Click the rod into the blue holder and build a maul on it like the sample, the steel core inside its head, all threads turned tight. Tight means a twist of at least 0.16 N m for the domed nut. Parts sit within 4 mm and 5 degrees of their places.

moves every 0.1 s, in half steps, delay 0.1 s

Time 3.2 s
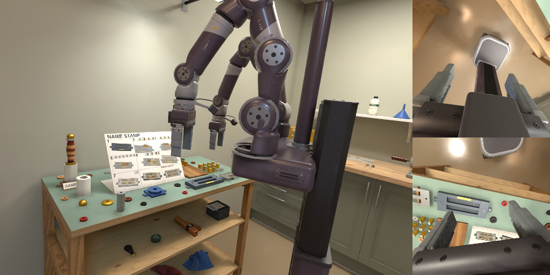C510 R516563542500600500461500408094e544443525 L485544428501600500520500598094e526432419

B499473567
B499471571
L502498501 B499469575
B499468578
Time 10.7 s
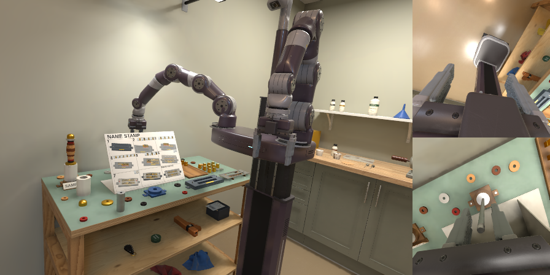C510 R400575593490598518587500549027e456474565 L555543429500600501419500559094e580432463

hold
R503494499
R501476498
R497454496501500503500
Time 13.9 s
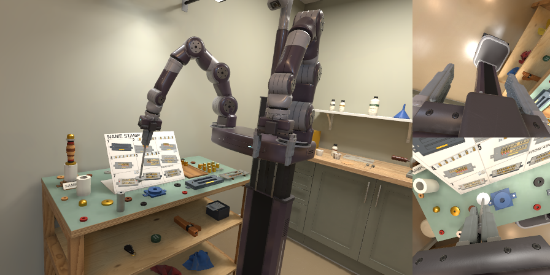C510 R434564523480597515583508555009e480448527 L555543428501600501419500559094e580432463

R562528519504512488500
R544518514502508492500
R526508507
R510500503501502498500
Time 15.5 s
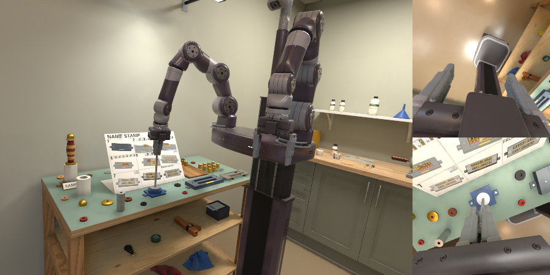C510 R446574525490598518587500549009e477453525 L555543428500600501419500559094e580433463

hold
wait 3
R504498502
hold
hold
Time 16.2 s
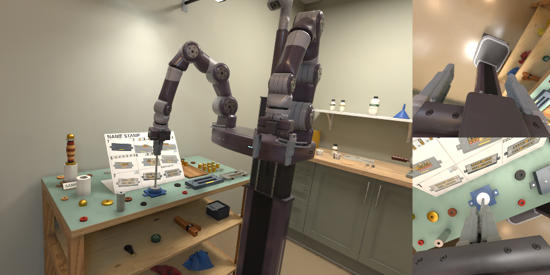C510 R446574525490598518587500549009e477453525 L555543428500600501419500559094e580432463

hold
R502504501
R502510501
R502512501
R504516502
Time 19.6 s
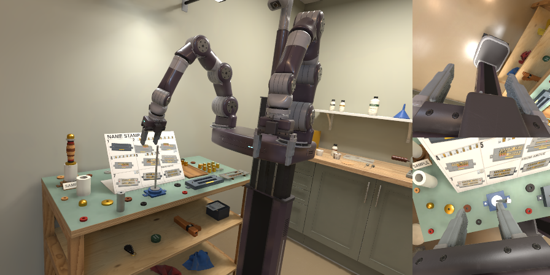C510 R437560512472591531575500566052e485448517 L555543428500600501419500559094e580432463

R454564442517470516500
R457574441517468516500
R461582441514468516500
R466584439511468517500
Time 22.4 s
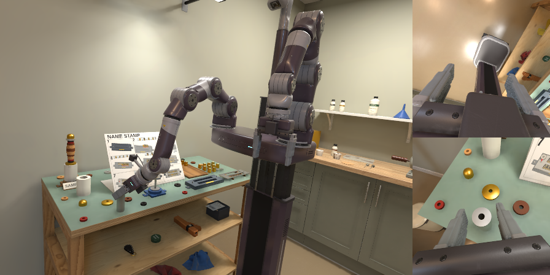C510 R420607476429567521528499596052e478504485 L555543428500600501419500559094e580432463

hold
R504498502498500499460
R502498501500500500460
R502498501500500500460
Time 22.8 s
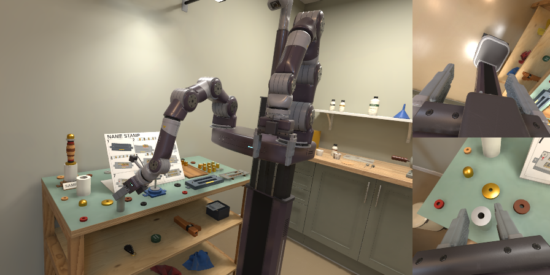C510 R420607476429567520528500596031e478505486 L555543428500600501419500559094e580432463

R499498502499500502490
R501494503499500502490
R500478504500500500490
R500456509500502500500
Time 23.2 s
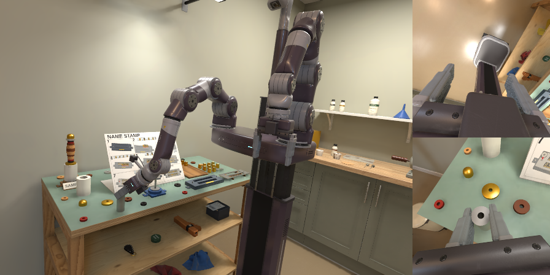C510 R420607476428567520528500596029e478505486 L555544428500600501419500559094e580432463

R501440523501508498500
R501432541501514498500
R496424554501518498500
R492418566500518500500
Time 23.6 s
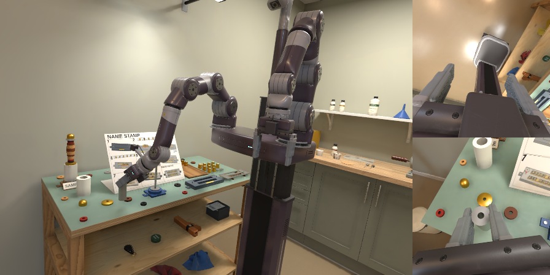C510 R420595482431568525534499594029e478494488 L555544428500600501419500559094e580432463

R489416569502516501500
R488414570501516503500
R490414570501514503500
R495412570498512504500
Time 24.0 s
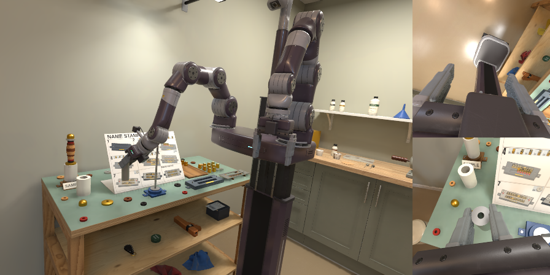C510 R417578496434568532544500590029e477478497 L555543428500600501419500559094e580432463

R502414569500512504500
R510414571500512504500
R524420569500514504500
R540424571500518504500
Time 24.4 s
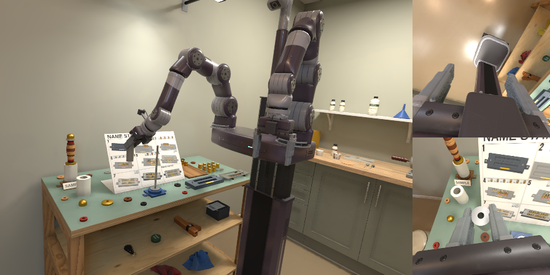C510 R418561510436567536550502586029e481463508 L555543428500600501419500559094e580432463

R557432568501522503500
R566442564502524501500
R569454557503524499500
R566466546503522499500
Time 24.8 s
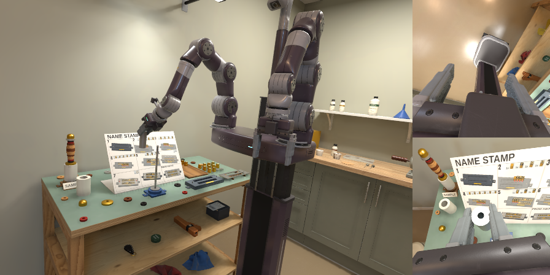C510 R430548524441567545563502578029e490450517 L555543428500600501419500559094e580432463

R555476533503518499500
R542484524501514498500
R524490515
hold
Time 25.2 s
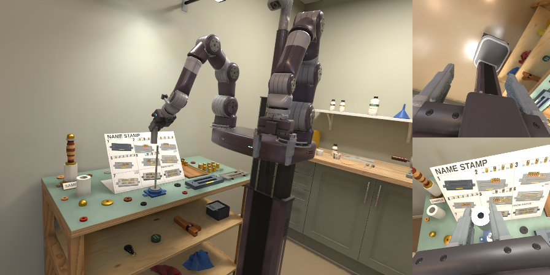C510 R440544530448567552571501570029e496445520 L555543428500600501419500559094e580433463

hold
hold
hold
R503496499
R504496497
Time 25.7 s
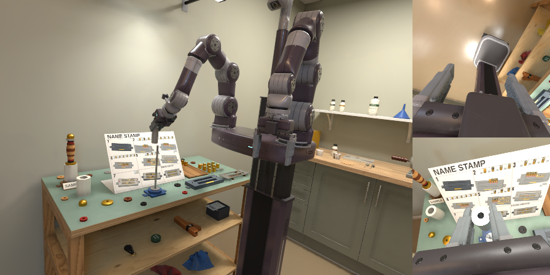C510 R440544530448567553571501570029e497445521 L555543428500600501419500559094e580432463

hold
hold
hold
R514498491
R523498483
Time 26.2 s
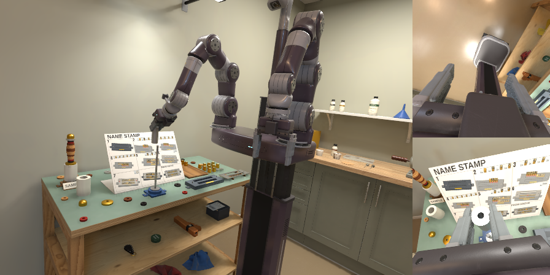C510 R440544530448567552571501570029e497445521 L555543428500600501419500559094e580432463

R524500481
R519500485
R514502491
R506504497
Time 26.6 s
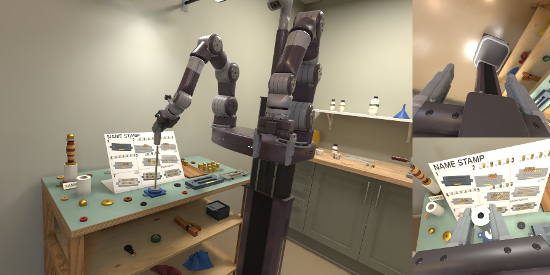C510 R444545526448567553571501570029e499445518 L555543428500600501419500559094e580433463

R503506499
R502508501
R502508501
R502506501
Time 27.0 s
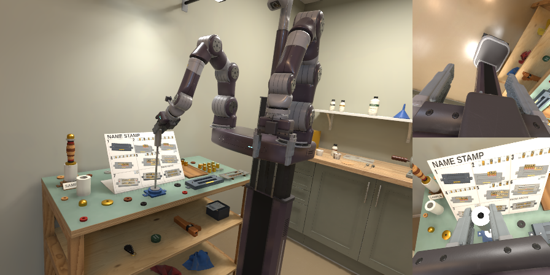C510 R445547526448567553571501570029e498446517 L555543428500600501419500559094e580432463

R502502501
hold
hold
R504520502
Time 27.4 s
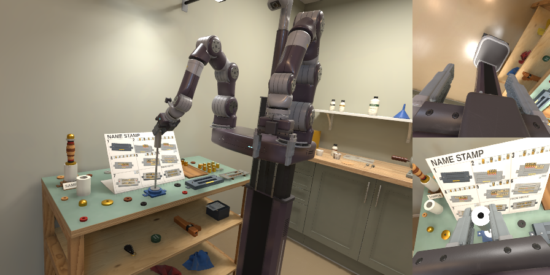C510 R445548526448567552571501570029e497447516 L555543428500600501419500559094e580432463

R504544502
R502560501502500501500
R500564500
R502566501
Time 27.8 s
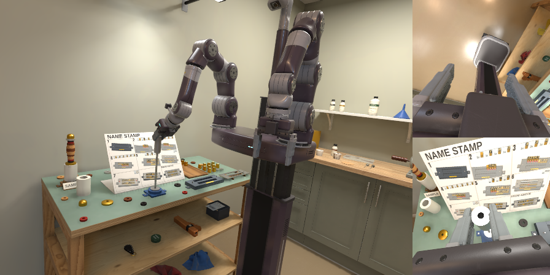C510 R445556526448567553571501570029e493453512 L555543428500600501419500559094e580432463

R502568501
R502566501
R502566501
R501566503
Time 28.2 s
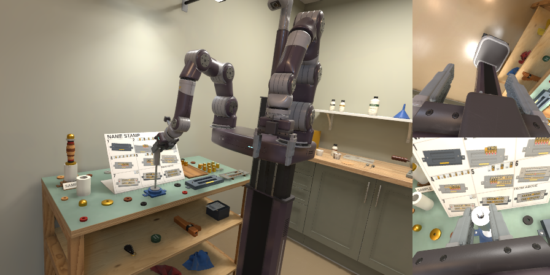C510 R445571526448567553572500570029e486465506 L555543428500600501419500559094e580432463

R501566503
R502564501
R502566501
R501564503
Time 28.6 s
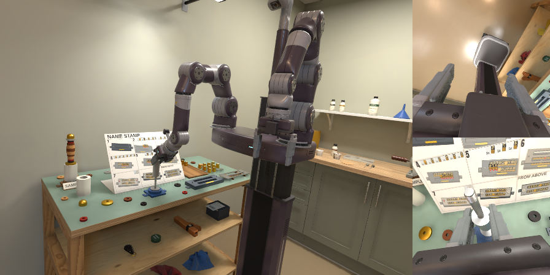C510 R445586526448567553572500570029e482479501 L555543428500600501419500559094e580432463

R501558503
R499546502
R501532503498500499517
R501514503
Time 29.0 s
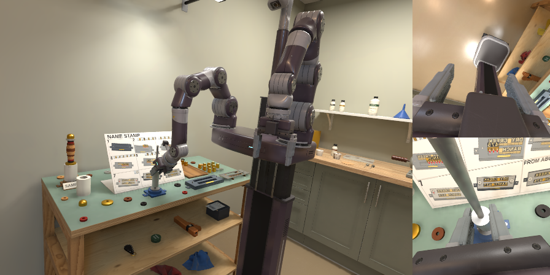C510 R445599526448567553572500570029e479492498 L555544428500600501419500559094e580432463

hold
R502498501
R504496497
R513484489
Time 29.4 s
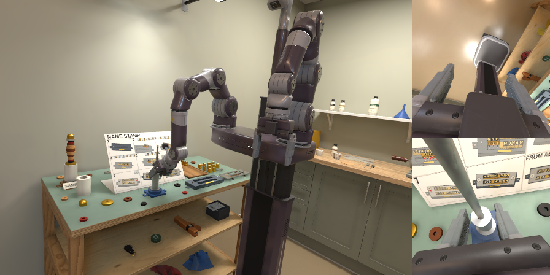C510 R445601526448567553572501570046e478493498 L555543428500600501419500559094e580432463

R524468476500500500534
R527460458496498498500
R520460440494496494500
R489480426487492491500
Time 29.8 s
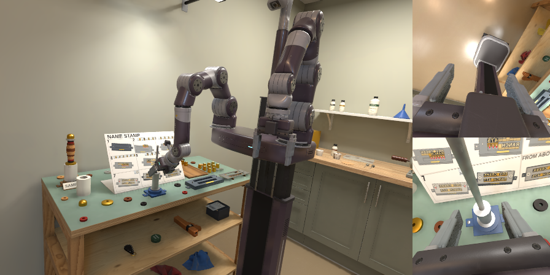C510 R449596521448568552571501570080e483488495 L555544428500600501419500559094e580433463

R453498418480486487500
R425504424480482487500
R411500433485478490500
R404494447489476494500
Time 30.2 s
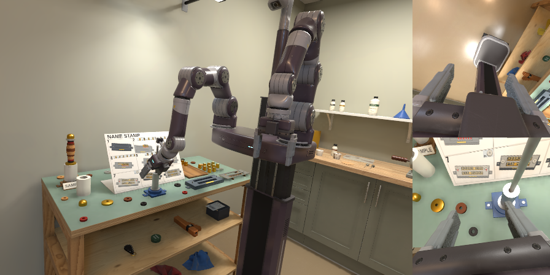C510 R441594504449577539565504576080e482482495 L555544428500600501419500559094e580432463

R397490459494474499500
R393488475498474504500
R393488489502476505500
R389490500503478506500
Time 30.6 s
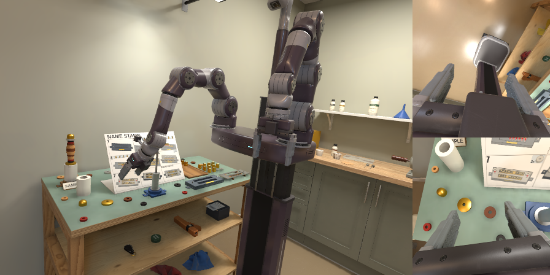C510 R420593496446579527551505586080e473484499 L555543428500600501419500559094e580432463

R389494509505480507500
R390496519509480509500
R392500524510482512500
R396506531510486512500
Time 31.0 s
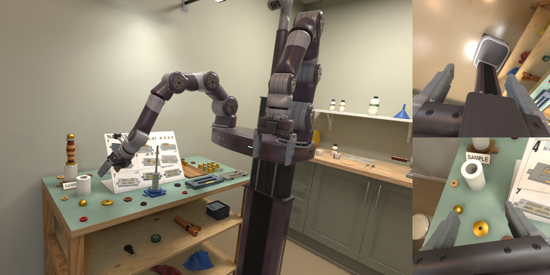C510 R397592497439576522537503593080e464489504 L555543428500600501419500559094e580432463

R398512534510488512500
R408516533506492510500
R422520531503494511500
R442520524502494510500
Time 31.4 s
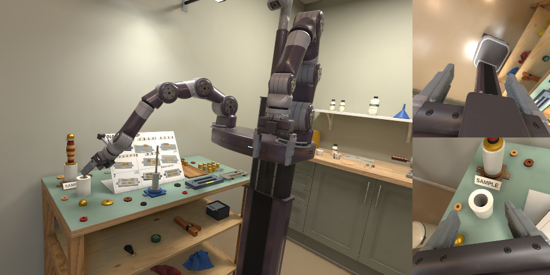C510 R375595503432570522530499596080e455501510 L555543428500600501419500559094e580432463

R460518515501496507500
R477508508
hold
hold
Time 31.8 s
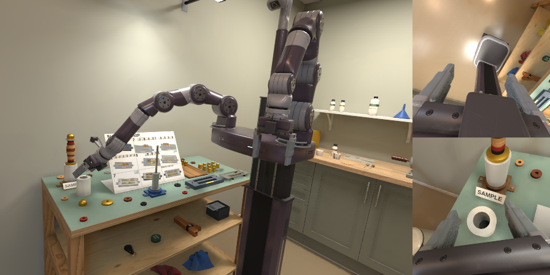C510 R366599507429567521528499596080e452510513 L555543429500600501419500559094e580432463

hold
R503516499
R502534496
R502540496
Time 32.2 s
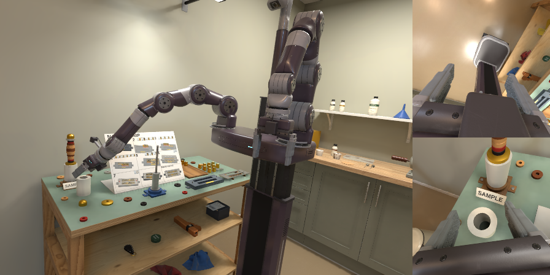C510 R366600507429567521527499596080e452511513 L555543428500600501419500559094e580432463

R502530496
R503518499
hold
hold
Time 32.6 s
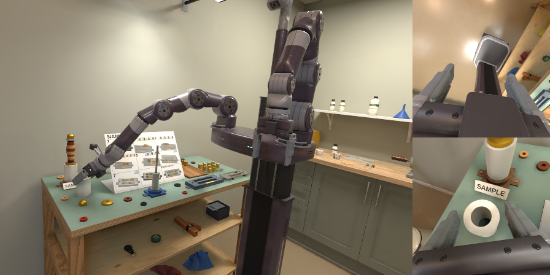C510 R366607506429567521527499596080e452519513 L554543428500600501419500559094e580432463

R503496499499500502460
R503496499499500502460
R502498501500500500460
R502498501500500500490
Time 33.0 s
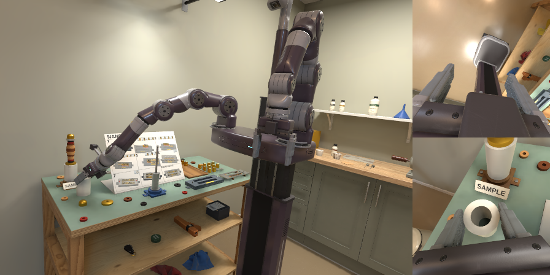C510 R366607506428567520527500596057e453519513 L555543428500600501419500559094e580432463

R504494502500500500490
R507476499500500500490
R513454498499502497500
R531436494498504495500
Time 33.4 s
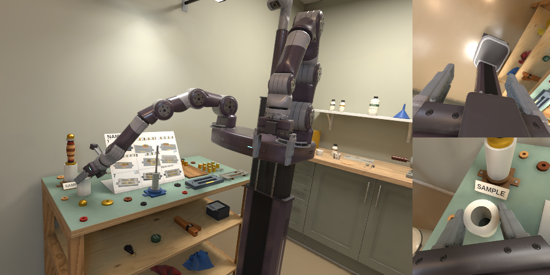C510 R366606506428567520527500596057e453517513 L554543428500600501419500559094e580432463

R548428491497506492500
R557416491498508495500
R559406495499508497500
R555400499500508500500
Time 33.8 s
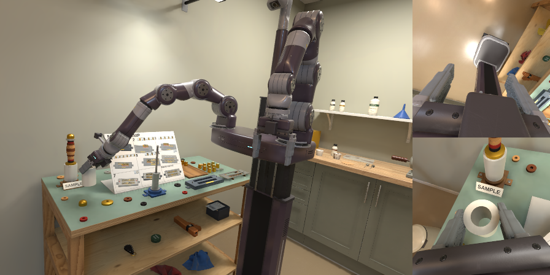C510 R374592504432570521530501595057e455498511 L555543428501600501419500559094e580432463

R550398504499508502500
R550396508501508503500
R553398512502508505500e543406505 Le500502500
R556400514501510507500
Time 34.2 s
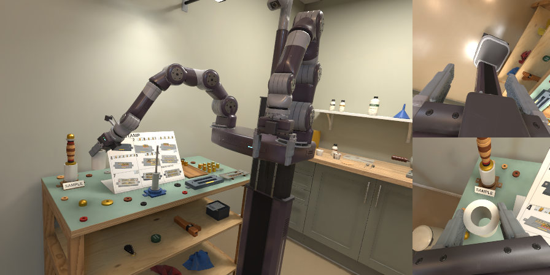C510 R385571504432569524535502594057e464477511 L555543428501600501419500559094e580432463

R561404517500510509500
R570412521498512508500
R581424527499516506500
R590438531500518504500
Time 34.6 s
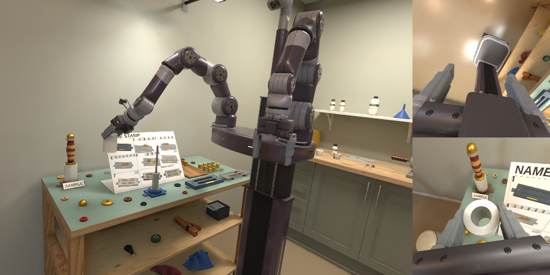C510 R397551507429565528540505591057e476459514 L555543428501600501419500559094e580433463

R597454535499520502500
R604472539498524499500
R609488542500526496500
R609500546501528494500
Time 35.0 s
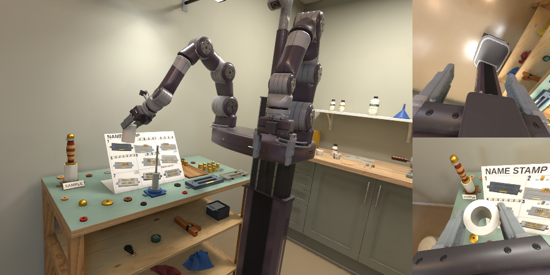C510 R417541514432564536552507585057e490448517 L555543428501600501419500559094e580433463

R606508547504528493500
R598520545505526491500
R583536539505522491500
R550558526503514495500
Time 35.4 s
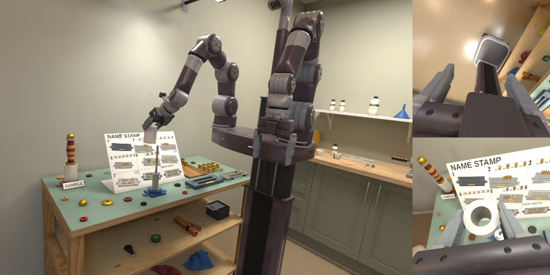C510 R439543523443566549567503574057e498445518 L555543428500600501419500559094e580433463

R519578512
R504590502
R500590500
R503586499
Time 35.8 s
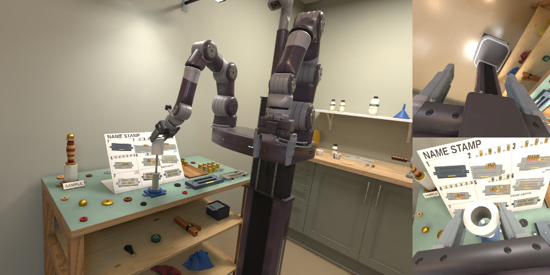C510 R445559526448567553572501570057e492455511 L555543428500600501419500559094e580433463

R504580500
R504566502
R502548501
R504524502
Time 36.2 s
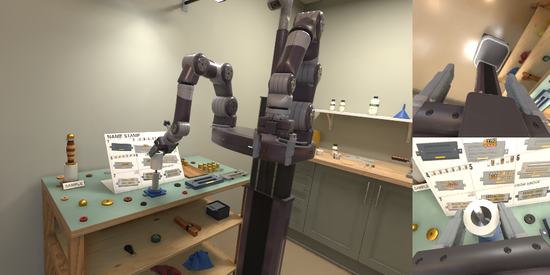C510 R445576526448567553572500570057e485469504 L555543428500600501419500559094e580433463

hold
hold
R502498501
hold
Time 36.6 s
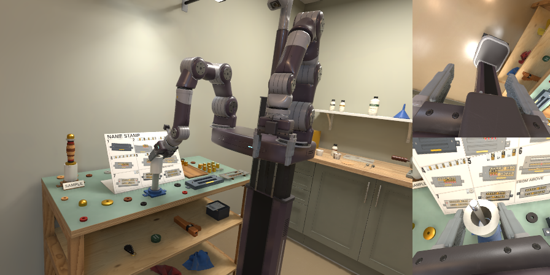C510 R445579526448567553571501570057e484472503 L555543428500600501419500559094e580433463

R502502501
R502504501
R502506501
R502506501
